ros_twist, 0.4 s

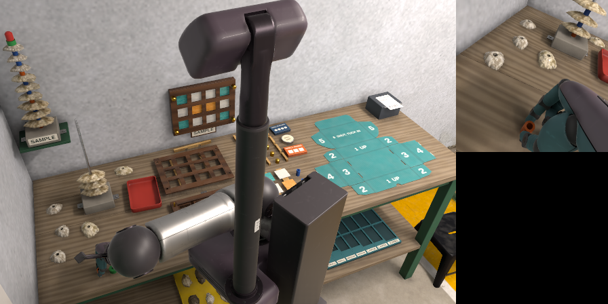R 414 328 25, 11 29 -95, 94 -34 0, 3, tips 15 32 124, 16 57 125, 6 44 69, -10 40 61, -20 39 55. Base. Camera -425 540 1152, 57 -52 -64, -67 -74 1

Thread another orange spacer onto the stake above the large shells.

twist: {linear: {x: 0.001, y: 0.000, z: 0.026}, angular: {x: 0.00, y: 0.00, z: 0.00}}
gripper: {position: 0.000}
thumb: {thumb_x: 0.000, thumb_y: 0.000, thumb_z: 0.000}
index: {index_x: 0.000, index_y: 0.000, index_z: 0.000}
middle: {middle_x: 0.000, middle_y: 0.001, middle_z: -0.009}
ring: {ring_x: 0.000, ring_y: 0.002, ring_z: -0.005}
little: {little_x: -0.002, little_y: 0.003, little_z: -0.009}
cmd_vel: {linear: {x: 0.000, y: 0.000}, angular: {z: 0.000}}
